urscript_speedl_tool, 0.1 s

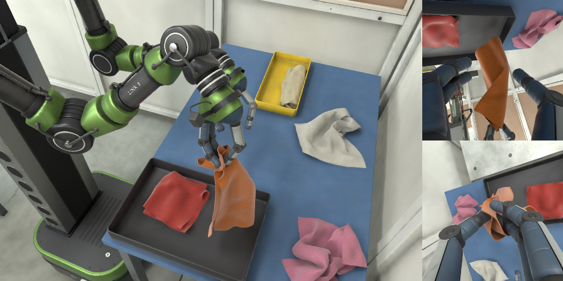R 23 547 426, 4 92 -38, -85 24 48, 0, tips 0 -8 145, 12 5 146, -12 5 148. L 61 658 628, 9 71 -70, 93 -30 -19, 60, tips 0 39 146, 12 -38 147, -12 -38 147. Base. Camera 892, 0 75 66, 100 0 0

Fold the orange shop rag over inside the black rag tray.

speedl(in_tool([0.004, 0.003, 0.000, 0.00, 0.00, 0.00]), a=5) # right
rq_move(255) # right
set_thumb([0.000, 0.000, 0.000]) # right
set_index([0.000, 0.000, 0.000]) # right
set_middle([0.000, 0.000, 0.000]) # right
speedl(in_tool([0.000, 0.000, 0.000, 0.00, 0.00, 0.00]), a=5) # left
rq_move(134) # left
set_thumb([0.000, 0.000, 0.000]) # left
set_index([0.000, 0.000, 0.000]) # left
set_middle([0.000, 0.000, 0.000]) # left
set_base([0.000, 0.000, 0.00])
